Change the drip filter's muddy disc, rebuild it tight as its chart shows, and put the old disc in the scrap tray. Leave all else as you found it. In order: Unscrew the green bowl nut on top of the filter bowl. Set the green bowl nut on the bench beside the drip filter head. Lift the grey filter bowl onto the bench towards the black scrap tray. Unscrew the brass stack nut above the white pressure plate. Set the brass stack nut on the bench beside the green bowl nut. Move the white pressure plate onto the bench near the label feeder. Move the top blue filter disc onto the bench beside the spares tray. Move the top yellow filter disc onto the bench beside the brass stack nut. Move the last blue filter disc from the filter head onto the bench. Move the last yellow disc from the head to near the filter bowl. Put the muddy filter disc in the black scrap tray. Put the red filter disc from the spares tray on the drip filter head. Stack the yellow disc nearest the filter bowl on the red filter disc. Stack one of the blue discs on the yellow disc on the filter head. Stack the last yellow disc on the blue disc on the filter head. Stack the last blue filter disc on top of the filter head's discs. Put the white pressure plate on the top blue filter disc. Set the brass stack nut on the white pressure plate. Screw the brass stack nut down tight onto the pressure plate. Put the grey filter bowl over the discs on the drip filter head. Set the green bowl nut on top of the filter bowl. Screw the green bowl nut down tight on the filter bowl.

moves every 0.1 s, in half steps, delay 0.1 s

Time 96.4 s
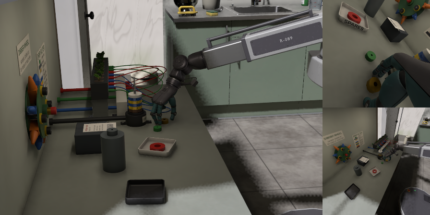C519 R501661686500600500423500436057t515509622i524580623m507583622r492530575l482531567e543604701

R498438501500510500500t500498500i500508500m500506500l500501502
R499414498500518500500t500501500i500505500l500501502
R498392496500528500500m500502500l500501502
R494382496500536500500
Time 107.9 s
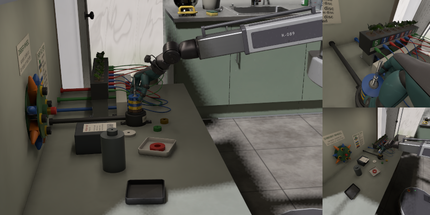C519 R472636687466590473442502581027t515514622i515578623m506535584r491531576l482532568e533588679

R500480500t501519496m500498496r500499496l502500496
R500460500m500498496r500499496l501499496
R500442500m500499496r500499496l501499496
R500430500t501518497m500499496r500499496l501499496
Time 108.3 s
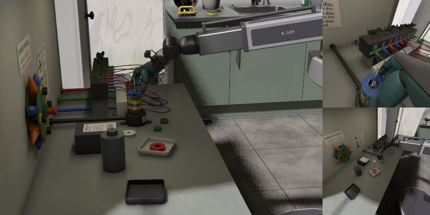C519 R472630687466590473442502581025t515514622i515577623m506533580r492529572l483531563e533584679

R498426501m501499496r500499496
R498426501m501499496r500499496l500500498
R500428500t501519496m500499496r500499496l500501498
R505440493
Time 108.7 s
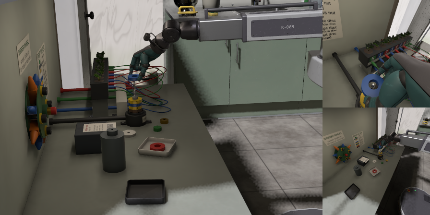C519 R472614687466590473442502581025t515514622i515577623m507532575r492528568l484530559e533571679

R515462481m500500497r500500497l500501499
R529490468
R541522456
R550548447m500501498r500501498
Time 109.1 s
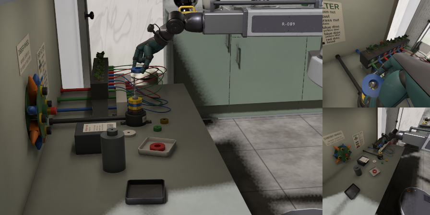C519 R477608682466590473442502581025t515514622i515577623m507531571r492528565l483531557e537564676

R558570440500502500500
R561582434
R561584434
R560588437499502498500
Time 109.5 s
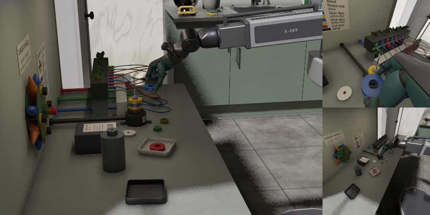C519 R492626667465590474443502582025t515514622i515577623m507532570r492529565l483531557e552579662

R560590437
R557590439
R550588447
R539582461499502498500
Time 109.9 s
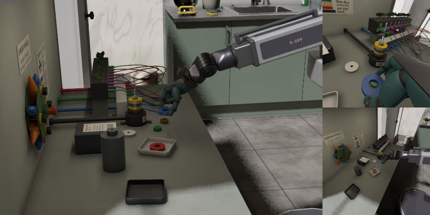C519 R503643655465590474444502583025t515514622i515577623m507532570r492529565l483531557e561590653

R523570475
R512556488
R504544496
R500532500
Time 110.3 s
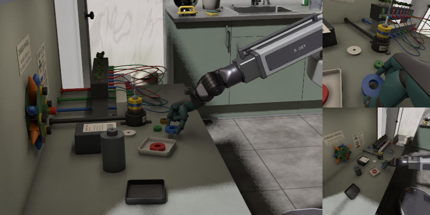C519 R508657650465590474445502583025t515514622i515577623m507532570r492529565l483531557e566603648

R498522501
R499516503t501511498i501489499
Rt500501500i500499500r500500499
R498504501t500499500i500501500r500500499
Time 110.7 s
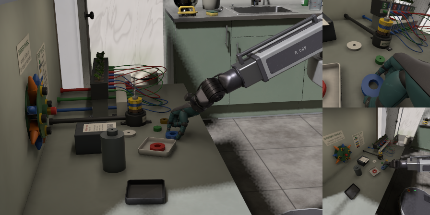C519 R508661650465590474444502583026t516514622i515577623m507532570r492529565l483531557e566607648

Rr499500500
Rt499499500i500501500r499500500
Rt499499500i500501500r500500499
Rt499495500i500505500r501500500
Rt499491499i500511499m500501508r500501506l500499505
R498502501t498491499i499513499m500502509r499501507l500499507
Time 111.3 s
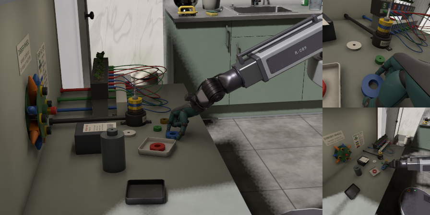C519 R508661650465590474445502583033t516509622i516582623m507532571r493529566l483531558e566608648

R498490501t498493499i499511498m500502509r499501505l500500506
R496472502i499504499m499503509r500501503l500501504
R492452506t500502500i500498500m499502508r500501503
R486434513t500504501i500496501r500501503l499502505
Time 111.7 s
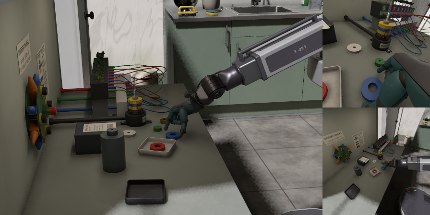C519 R508657650465590474444503583046t514502621i515592622m507535582r492530572l483531564e566605648

R472418529500498500500m500501503r499501503
R458406545r499501503
R447402555l500501502
R441400560m500500501r500500502
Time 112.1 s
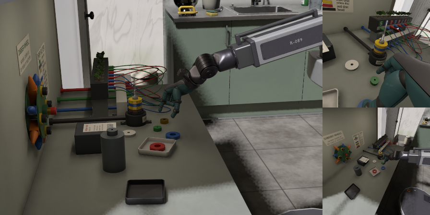C519 R501639658466590474444503583041t515506622i515588622m506536586r491531576l481532568e562591653

R439400561501498502500
R440402563t500501500
R438404564l501500502
R440408563500498500500
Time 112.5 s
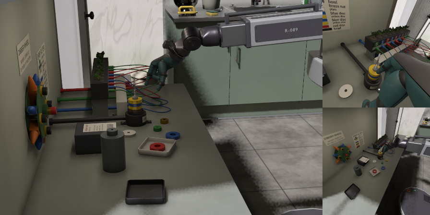C519 R488617671466590473443503582040t515507622i515588622m506536587r491531578l482533569e550573664

R442420560
R447442555
R456476546
R464512536l500500501
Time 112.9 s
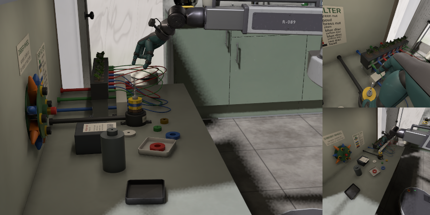C519 R476602683467590473442503581040t515507622i515588622m506536587r491531579l482533570e538559674

R477548522
R488574512
R495586504
R498590501
